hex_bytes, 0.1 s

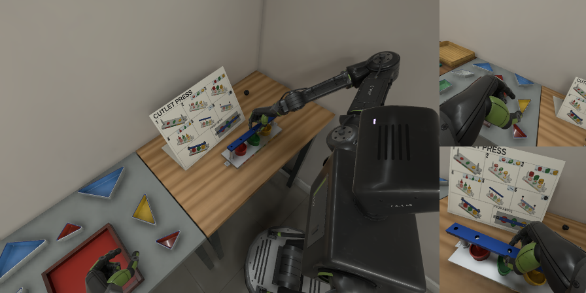R 109 780 647, -32 90 -29, -68 0 74, 12, tips 17 28 124, 17 65 126, 6 45 63, -10 43 55, -22 42 51. L -261 564 94, 11 64 76, 99 1 -15, 18, tips 15 -24 124, 15 -70 126, 7 -44 74, -10 -40 66, -21 -39 59. Base. Camera 886, -5 81 58, 100 6 0

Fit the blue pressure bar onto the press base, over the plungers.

7FD7F981C800800800FFF800800800800800800800800800800800800800800800800800800800800800D1C800800800800800800800800800800800800800800800800800800
